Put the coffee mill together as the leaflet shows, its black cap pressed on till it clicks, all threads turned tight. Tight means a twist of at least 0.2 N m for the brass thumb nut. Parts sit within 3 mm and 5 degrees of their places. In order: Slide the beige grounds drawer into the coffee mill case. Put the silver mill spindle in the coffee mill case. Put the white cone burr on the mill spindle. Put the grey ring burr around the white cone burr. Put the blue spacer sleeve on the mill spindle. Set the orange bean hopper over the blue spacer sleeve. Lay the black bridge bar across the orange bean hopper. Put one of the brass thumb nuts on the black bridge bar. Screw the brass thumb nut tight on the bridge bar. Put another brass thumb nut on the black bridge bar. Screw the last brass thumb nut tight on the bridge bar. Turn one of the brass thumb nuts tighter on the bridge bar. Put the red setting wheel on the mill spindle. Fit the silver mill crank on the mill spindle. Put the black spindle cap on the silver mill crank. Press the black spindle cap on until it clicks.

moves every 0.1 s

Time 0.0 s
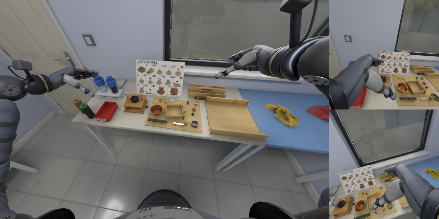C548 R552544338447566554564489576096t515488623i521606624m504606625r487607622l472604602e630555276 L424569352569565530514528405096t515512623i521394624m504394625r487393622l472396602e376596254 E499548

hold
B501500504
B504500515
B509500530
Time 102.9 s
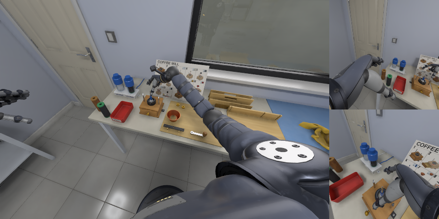C549 R476617400447584487475500597096t515489623i524604625m506605625r490540566l478539560e557603324 L383568313553565554550528418096t515512623i521394624m504394625r487393622l472396602e377595205 E476549

R523475476508503493500t500512501i500489500m500487500
R530476468510504492500t500513500m500487500
R532486465510504492500t500511500i500492499m500488500
R531503465510504490500t500512500i500488500m500488500
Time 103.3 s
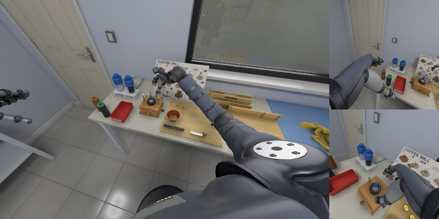C549 R488609388456590502480488597070t515504624i523591625m506588625r490540566l478539560e571605319 L383568313553565554550528418096t515512623i521394624m504394625r487393622l472396602e377595205 E476549

R529517467511504489500t500513500i500487500m500488500
R527527469511504490500t500512500i500488500m500488500
R526532470510504491500t500510500i500488500m500488500
R526535471509503491500t500509500i500488500m500490500
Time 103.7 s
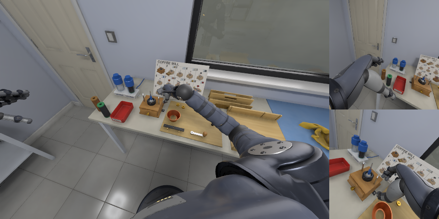C549 R501619375471594520484475595041t515518624i523575625m506573625r490540566l478539560e585610306 L383568313553565554550528418096t515512623i521394624m504394625r487393622l472396602e377595205 E476549

R525536472509503492500t500509500i500495500m500495500
R524536473510504492500t500503500i500495500m500497500e525506464
R524537473510504491500t500503500
R524537473509504491500m500498500
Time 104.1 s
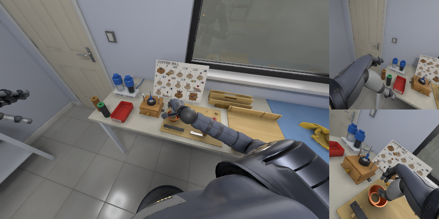C549 R512635363484592535485463592027t515525624i523567625m506567625r490540566l478539560e596613290 L383568313553565554550528418096t515512623i521394624m504394625r487393622l472396602e377595205 E476549

R522535475509503492500t501507498i500496499m500496499r500500498l501500498
R514528486506502495500t500502500i500499500m500499500r500500501l501500500
R506521498i500501500m500501500r500500501
R501513504r500500501l500500501
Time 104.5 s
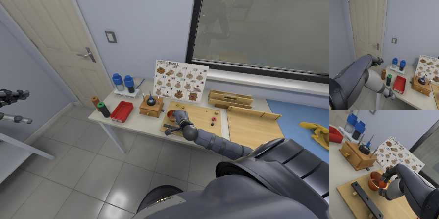C549 R519647357492590543485456589022t515528624i523565625m506565625r490540566l479539559e599616279 L383568313553565554550528418096t515512623i521394624m504394625r487393622l472396602e377595205 E476549

R500507503i500501500
hold
hold
hold
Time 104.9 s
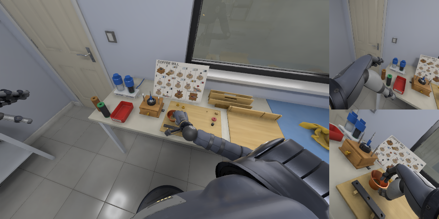C549 R519649358492590543485456589024t515527624i524566625m506566625r490540566l479539560e599616278 L383568313553565554550528418096t515512623i521394624m504394625r487393622l472396602e377595205 E476549

hold
R500500501
hold
R500501501
